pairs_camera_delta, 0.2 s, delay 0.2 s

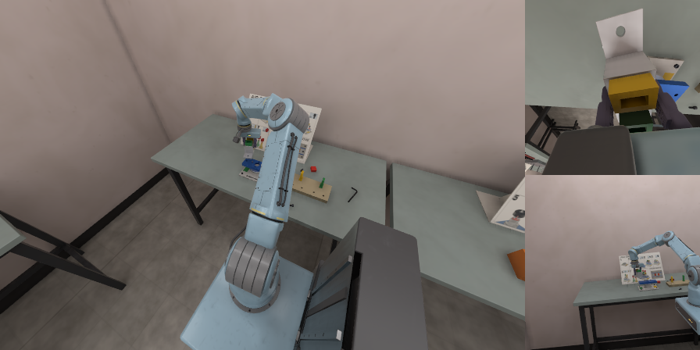R -86 -161 911, 0 69 72, 99 10 -10, 43. Camera 684, 0 -68 -73

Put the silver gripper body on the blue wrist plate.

position x=+18 y=+9 z=-15 rotation rx=+0.1 ry=+23.9 rz=+24.7 grip=-10
